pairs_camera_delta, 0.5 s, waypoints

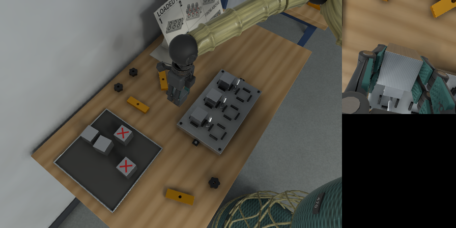R 29 -75 870, -3 47 88, 61 -69 39, 50. Base. Camera 855, 2 -47 -88

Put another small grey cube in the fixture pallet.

position x=+195 y=-52 z=+11 rotation rx=+0.1 ry=+0.3 rz=-0.9 grip=-13 | base forward=+0 left=+0 turn_left=+0.0
